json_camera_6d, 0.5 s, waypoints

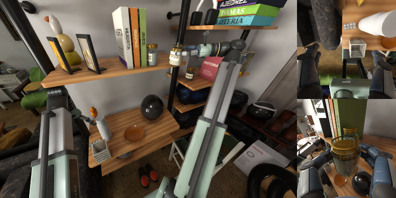R 155 -245 514, -96 -7 26, 26 -56 79, 63, tips 0 -42 145, 12 38 147, -12 38 147. L -411 173 590, 0 82 58, 90 -25 35, 126, tips 0 75 145, 12 -74 147, -12 -74 147. Camera 735, 0 -82 -57
{"right": {"position": [0.155, -0.245, 0.514], "rotation": [-0.090, -0.828, -0.554, 0.257, -0.557, 0.790], "gripper": 0.063, "thumb": [0.000, -0.042, 0.145], "index": [0.012, 0.038, 0.147], "middle": [-0.012, 0.038, 0.147]}, "left": {"position": [-0.411, 0.173, 0.590], "rotation": [-0.427, -0.522, 0.738, 0.904, -0.245, 0.350], "gripper": 0.126, "thumb": [0.000, 0.075, 0.145], "index": [0.012, -0.074, 0.147], "middle": [-0.012, -0.074, 0.147]}}

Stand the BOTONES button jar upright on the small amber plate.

{"right": {"position": [0.110, -0.117, 0.545], "rotation": [-0.088, -0.823, -0.562, 0.171, -0.568, 0.805], "gripper": 0.048, "thumb": [0.000, -0.014, 0.139], "index": [0.012, 0.015, 0.142], "middle": [-0.012, 0.015, 0.142]}, "left": {"position": [-0.411, 0.173, 0.590], "rotation": [-0.428, -0.522, 0.738, 0.904, -0.246, 0.350], "gripper": 0.126, "thumb": [0.000, 0.075, 0.145], "index": [0.012, -0.074, 0.147], "middle": [-0.012, -0.074, 0.147]}}
